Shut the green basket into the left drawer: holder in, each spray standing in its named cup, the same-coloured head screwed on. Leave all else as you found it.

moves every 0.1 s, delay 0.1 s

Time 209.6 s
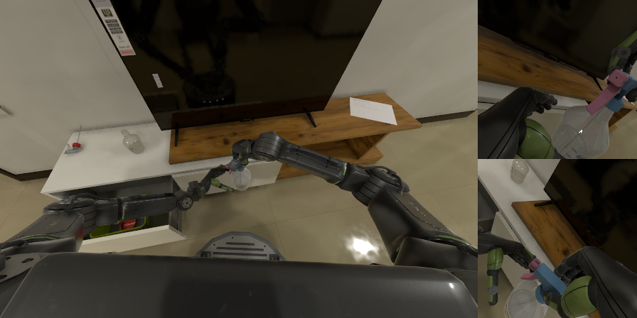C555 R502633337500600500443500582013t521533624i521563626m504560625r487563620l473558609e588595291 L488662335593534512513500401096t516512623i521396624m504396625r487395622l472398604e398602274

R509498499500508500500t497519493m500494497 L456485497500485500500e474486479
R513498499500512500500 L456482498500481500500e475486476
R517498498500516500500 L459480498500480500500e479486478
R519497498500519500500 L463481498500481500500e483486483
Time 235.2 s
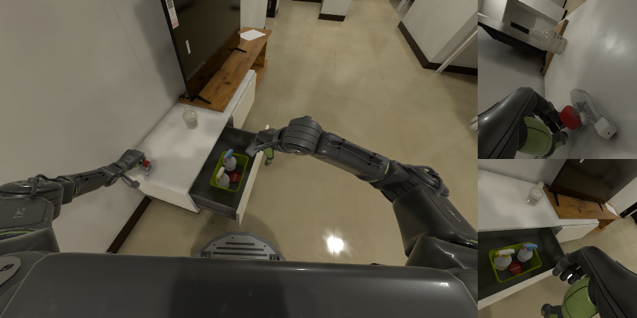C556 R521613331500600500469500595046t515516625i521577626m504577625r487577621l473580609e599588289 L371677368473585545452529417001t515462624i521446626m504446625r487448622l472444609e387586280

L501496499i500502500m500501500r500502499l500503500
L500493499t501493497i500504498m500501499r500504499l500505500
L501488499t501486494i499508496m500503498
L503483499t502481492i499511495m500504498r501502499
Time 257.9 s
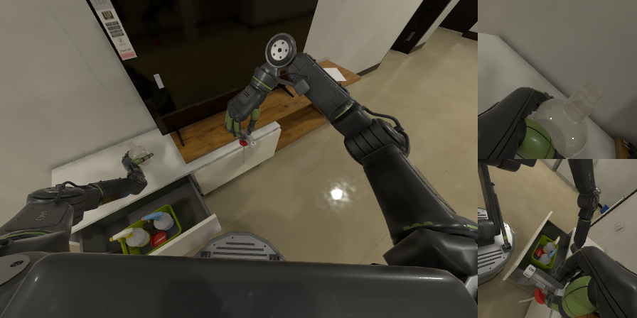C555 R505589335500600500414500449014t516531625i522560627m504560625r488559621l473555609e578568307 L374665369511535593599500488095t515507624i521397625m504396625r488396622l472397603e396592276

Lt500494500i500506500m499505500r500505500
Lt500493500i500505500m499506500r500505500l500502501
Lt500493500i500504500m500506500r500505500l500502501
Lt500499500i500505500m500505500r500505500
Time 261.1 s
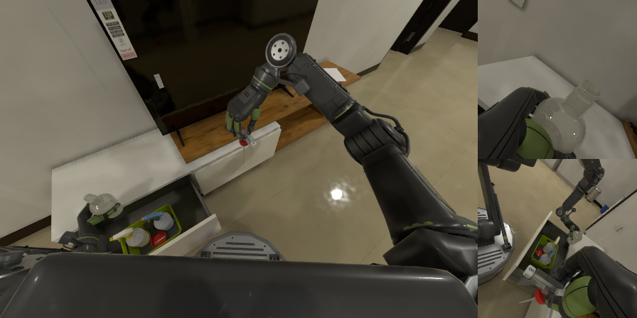C555 R501590337500600500413500450014t515531625i522560627m504560625r488560621l473555609e573569309 L366659305530534589595500468066t515493624i521411625m504412625r487412622l472414610e368573250

L542499505500514500500e502504507
L547500512500515500500
L548499514500516500500
L548499513500516500500
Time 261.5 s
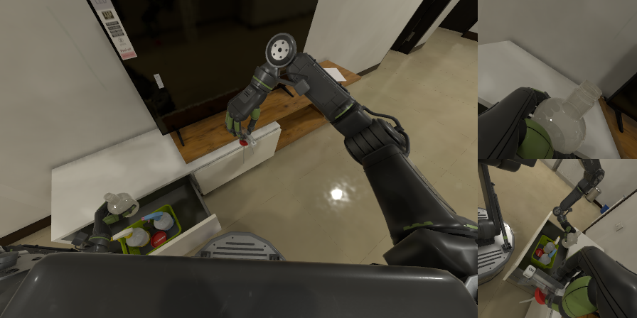C555 R501589337500600500413500450014t515531625i522560627m504560625r488560621l473555609e573569309 L384659307548534581586500449066t514493624i521411626m504412625r487412622l472414610e368573251

L547499514500516500500
L549500514500516500500
L549500514500516500500
L549499514500516500500
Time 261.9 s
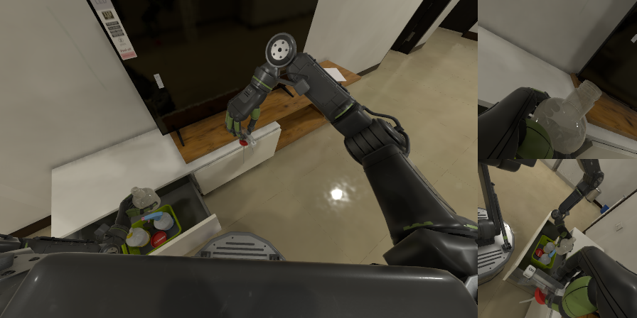C555 R501589337500600500413500450014t515531625i522560627m504560625r488560621l473555609e573569309 L406660313566534567571500430066t514493624i521411626m504413625r487412622l472414610e369576254

L548499513500515500500e507508515
L549499513501515500500e508508518
L549499513500515500500
L548500513500514500500
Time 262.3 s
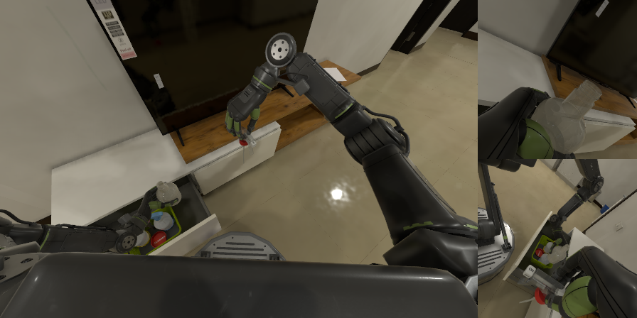C555 R501589337500600500413500450014t515531625i522560627m504560625r488560621l473555609e573569309 L431660319581534548551500414066t514493624i521411626m504413625r487412622l472414610e373580262

L549499514500513500500
L550499514500513501500t501478498
L549499514500513500500e516510523
L549500513500513500500e519510525
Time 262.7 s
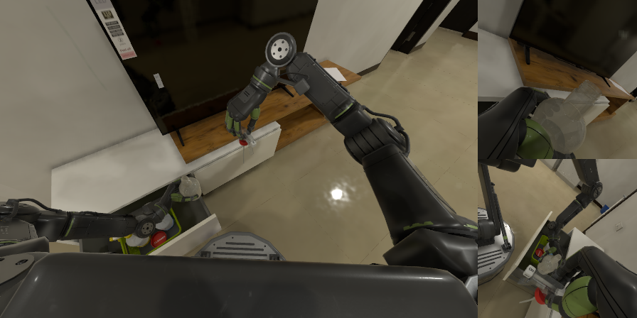C555 R501589337500600500413500450014t515531625i522560627m504560625r488560621l473555609e573569309 L453660325589534531533500406066t514493624i521411626m504413625r487412622l472414610e379585270

L549499513500512500500e520510523
L549499513500512501500e521510523
L549499514500513501500e524510525
L550499513500513500500e527509525
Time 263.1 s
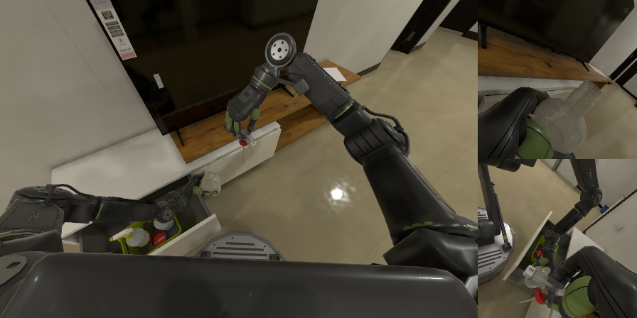C555 R505589335500600500414500449014t515531625i522560627m504560625r488560621l473555609e577568307 L476660327592534517518500402066t514493624i521411626m504413625r487412622l472414610e391588274

L550499513500512500500e530508526
L547500513500511500500e531506525
L542500512500510501500e530504522
L533499509501508501500
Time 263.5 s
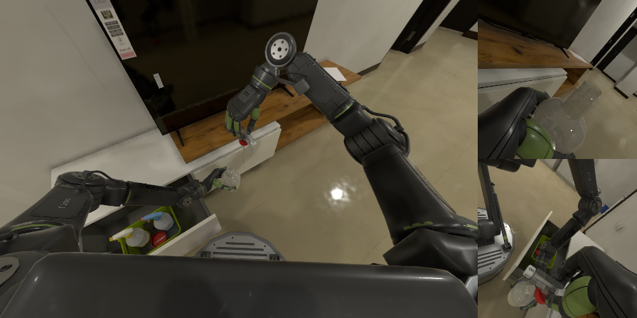C555 R505588335500600500414500449014t515531625i522560627m504560625r488560621l473555609e577568307 L497660332594534500500500400066t514493624i521411626m504413625r487412622l472414610e404591285

L522498506501506500500t502478498l499500500
L511499503500503500500
L504499501
hold
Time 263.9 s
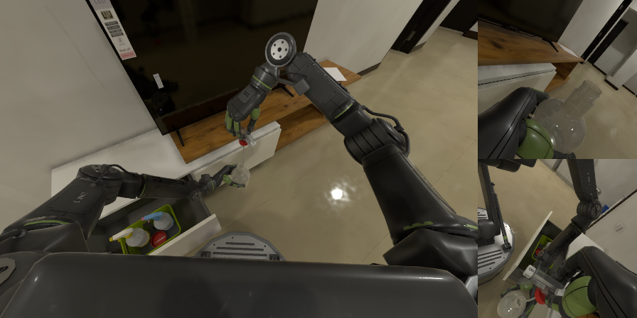C555 R505588335500600500414500449014t515531625i522560627m504560625r488560621l473555609e577568307 L506660334594534493492500400066t515493624i521411626m504413625r487412622l472414610e412592291

hold
hold
hold
hold
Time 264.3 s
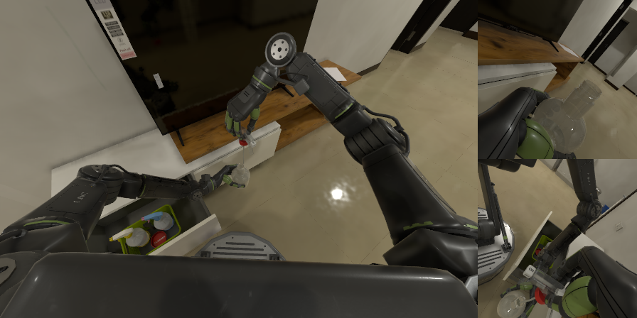C555 R505588335500600500414500449014t515531625i522560627m504560625r488560621l473555609e577568307 L506660334594534493493500400066t515493624i521411626m504413625r487412622l472414610e412592291

L500499499
Rt502524491i498482493m500497499r500499500
hold
hold
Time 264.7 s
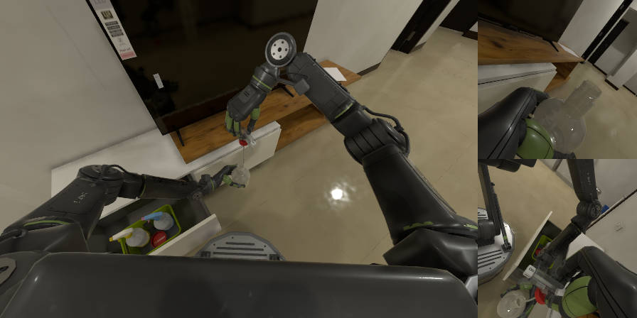C555 R505588335500600500414500449014t515531625i521560627m504561625r487560621l473555609e577568307 L506660334594534493493500400066t515493624i521411626m504413625r487412622l472414610e412592291

R499499500
R496500501499499500500m500496499r500497499
R494500502
R494501502499499499500
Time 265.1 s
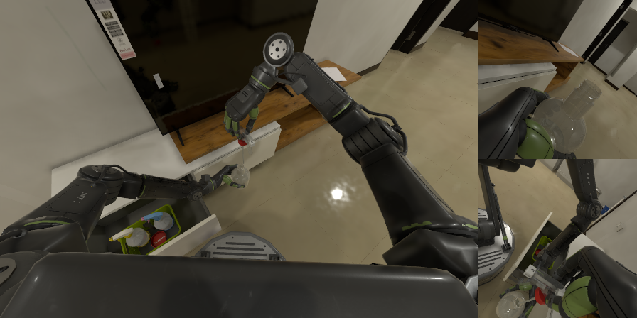C555 R504589335500600498415499448014t515531625i521560627m504561625r487560622l473555609e576568308 L505660334594534493493500400066t515493624i521411626m504413625r487412622l472414610e412592291

R495503501499499499500
R496505501
R498508500500499500500
R500512499 Lt500478498m501508499r501505500l501500500
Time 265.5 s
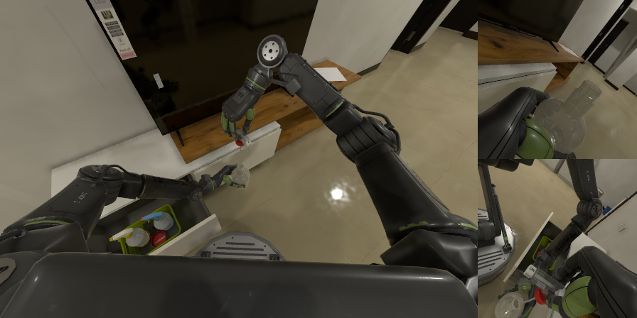C555 R502591336501600497415500447014t515531625i521560627m504560625r487560621l473555609e573568308 L506660334594534493493500400066t515493624i521411626m504413625r487412622l472414610e412592291

R501518498
R501522498
R501525498
R502528497
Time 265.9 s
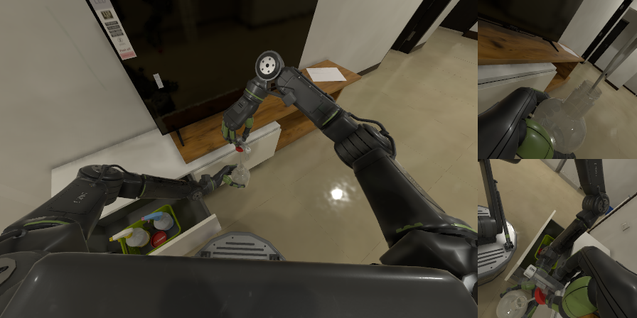C555 R502601336501600497415500447014t515531625i521560627m504560625r487560621l473555609e573573306 L506660334594534493493500400066t515493624i521411626m504413625r488412622l473414610e412592291

R502529497
R501527497
R501525498
R501522499
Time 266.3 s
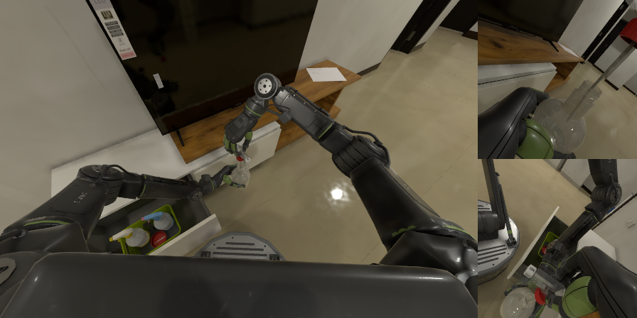C555 R502612335502600497415500447014t515531625i521560627m504560625r487560621l473555609e574579304 L506660334594534493493500400066t515493624i521411626m504413625r488412622l473414610e412592291

R501518499
R500514499
R500510499
R500506499
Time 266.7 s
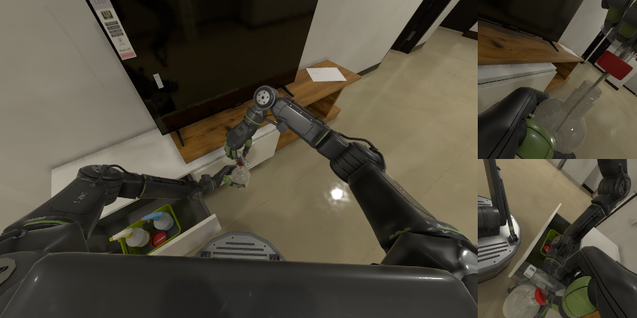C555 R502620335502600497415500447014t515531625i521560627m504560625r487560621l473555609e574582303 L506660334594534493493500400066t515493624i521411626m504413625r488412622l473414610e412592291

hold
hold
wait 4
R500498498
hold
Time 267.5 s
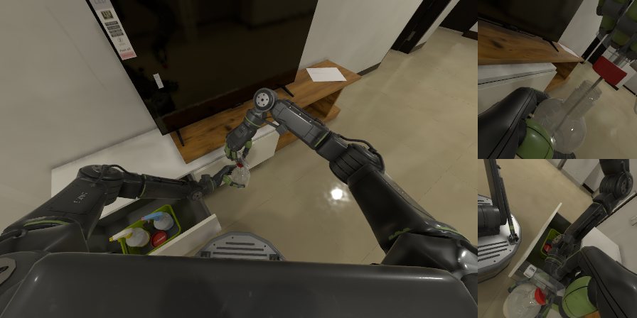C555 R502622335501600498415500447014t515531625i521560627m504560625r487560621l473555609e574583302 L506660334594534493493500400066t515493624i521411626m504413625r488412622l473414610e412592291

hold
hold
R500501500t502528489i499479491m500494497r501497499
R500502500500500501500t503530489
R501504499t503530488
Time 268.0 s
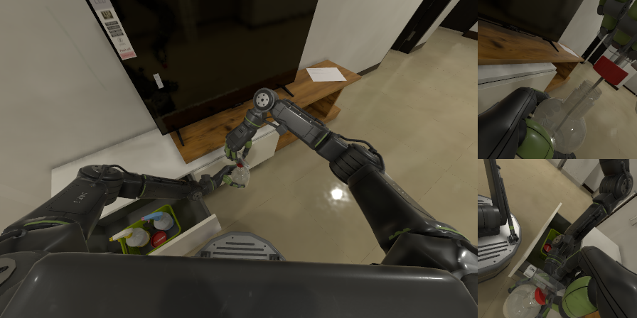C555 R502622335501600497415500447014t515531625i522559627m504560625r488560622l473555609e574584302 L506660334594534493493500400066t515493624i521411626m504413625r488412622l473414610e412592291

R501505499499500501500i497481492r500496499 Lt501475497i500511500m500509499r500503500
R501506499499500502500e502501499
R500505499
R500504499
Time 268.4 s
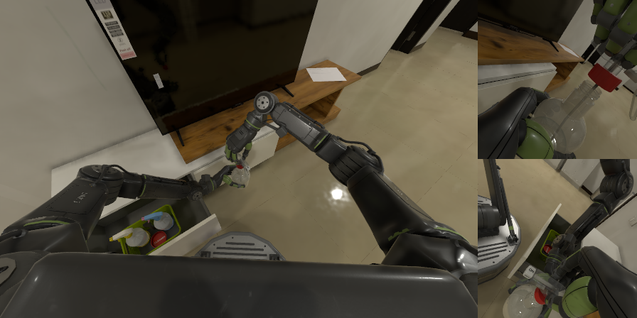C555 R502624334499600496415498447014t515531625i522559627m504560625r488560622l473555609e574584302 L506660334594534493493500400066t515493624i521412625m504413625r487412622l473414610e412592291

R500505499
R501505499 Lt501474497i500512500m500510499
R501506499i498479491
R501506499
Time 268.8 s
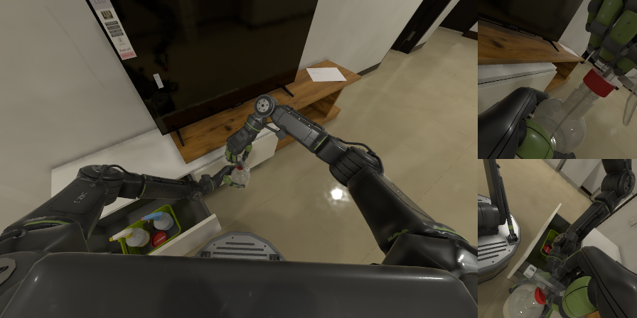C555 R502627334499600496416497447014t515531625i522560627m504560625r487560622l473555609e575585301 L505661334594534493493500400065t514493624i520412625m503413625r487412622l472414610e412593291

R501507499
hold
R501506499 L500495500
hold
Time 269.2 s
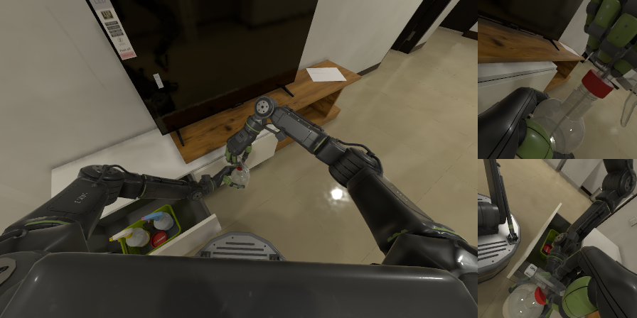C555 R502628334499600497416497446014t515532625i521560627m504560625r487560622l473555609e574586301 L506661334594534493493499400065t513493624i519412625m503413625r487412622l472414610e413593291

hold
hold
R502504499
R502503499
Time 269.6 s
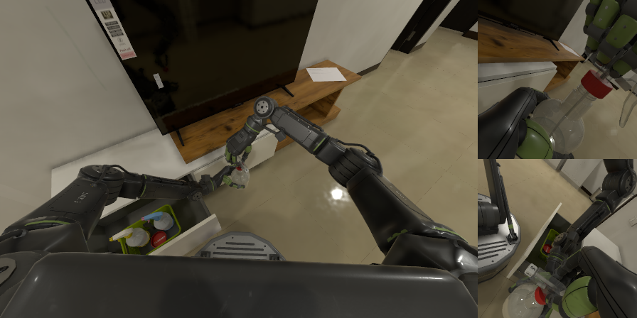C555 R502628334499600497416497446014t515532625i521560627m504560625r487560622l473555609e574586301 L506661334594534493492499400065t512492624i519412625m503413625r487412622l472414610e413593291

R502501499
R502499499
R501497499
R501496499
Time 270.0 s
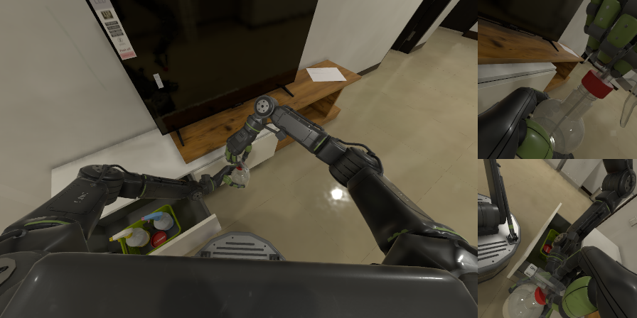C555 R502626334499600497416497447014t515532625i521560627m504560625r487560622l473555609e575585301 L506660334594534493493500400065t513493624i520412625m503413625r487412622l472414610e412592291

R501496499
R500496499
hold
hold
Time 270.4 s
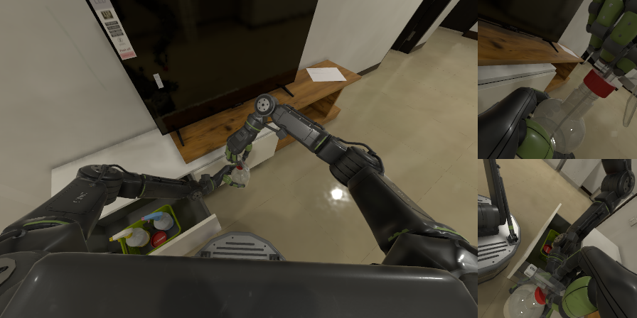C555 R502625334499600496415497447014t515531625i521560627m504560625r487560622l473555609e575585301 L506660334594534493493500400065t514493624i520412625m503413625r488412622l473414610e412592291

hold
Rt502529489r500495498
hold
R501499500
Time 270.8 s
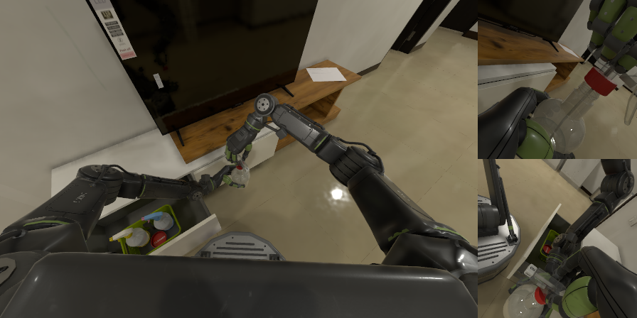C555 R502625334499600496415497447014t515531625i521560627m504560625r487560622l473555609e575585301 L505660334594534493493500400065t514493624i520412625m503413625r488412622l473414610e412592291

R501499501
hold
R500499500
R500500500
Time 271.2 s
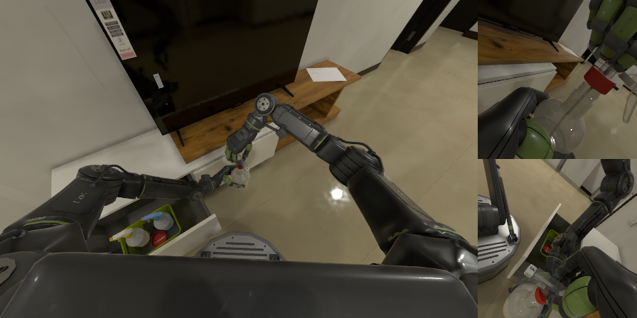C555 R502625335499600496415497447014t515531625i521560627m504560625r487559621l473555609e574585301 L505660334594534493493500400065t514493624i520412625m503413625r488412622l473414610e412592291

R500502500
R501503499
R501504499
R501505499
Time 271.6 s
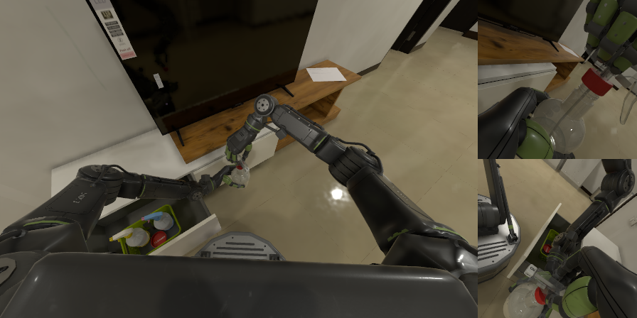C555 R502626335499600496415497447014t515531625i521560627m504560625r487559621l473555609e574585301 L505660334594534493493500400065t514493624i520412625m503413625r488412622l473414610e412592291

R500506499
R500505499
R501505499
hold
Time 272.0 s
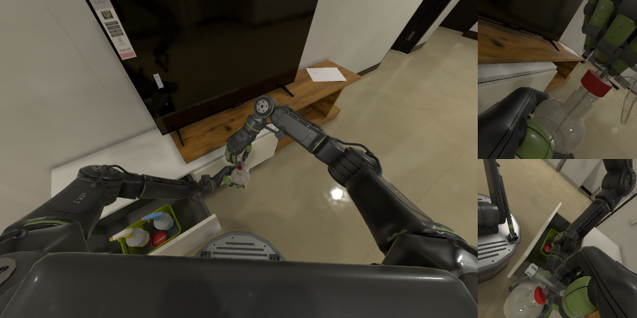C555 R502628335499600496415497447014t515531625i521560627m504560625r487559621l473555609e574586301 L505661334594534493493500400065t512493624i520412625m503413625r487412622l472414610e412593291

hold
hold
R501504499500495500500
R501504499500490500500
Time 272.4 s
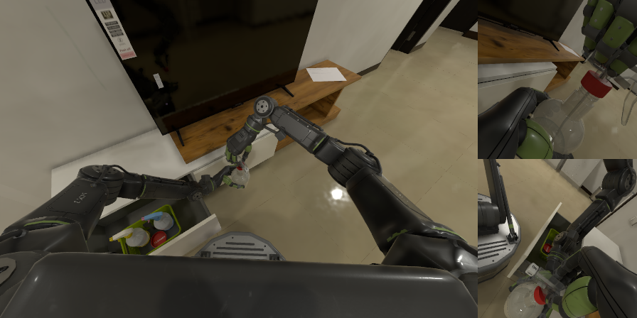C555 R502628335499600496416497446014t515531625i521560627m504560625r487559622l473555609e574586301 L505661334594534493493500400065t512493624i520412625m503413625r487412622l472414609e412593291

R501504498500484501500
R502503498500479501500t501529489
R501500499500477500500
R500500499500478500500
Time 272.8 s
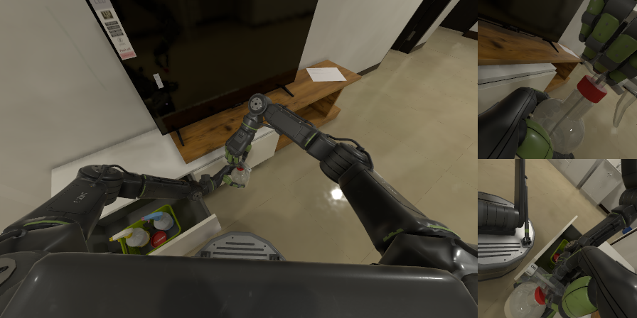C555 R502629335500600496436497423014t517531625i521561627m504559624r487556620l473555609e566583304 L506660334594534493493500400065t513493624i520412625m503413625r488412622l472414610e412592291

R500500499500482500500t498529488i499477490r501500500
R501499499500486500500t496529489m500497499r501500500
R501499499500492500500
Rt493528489i499477491
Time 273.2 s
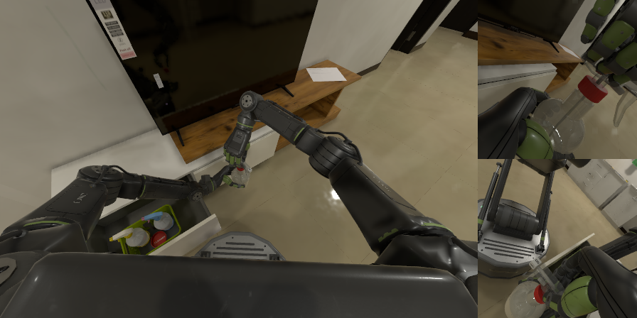C555 R503629335501600496452497412013t520532625i520562627m504558624r488556620l473555609e560580305 L506660334594534494493500400065t514493624i520412625m503413625r488412622l472414610e412593290

hold
Rt492528489i500475490
Rt492528489i502474489
hold
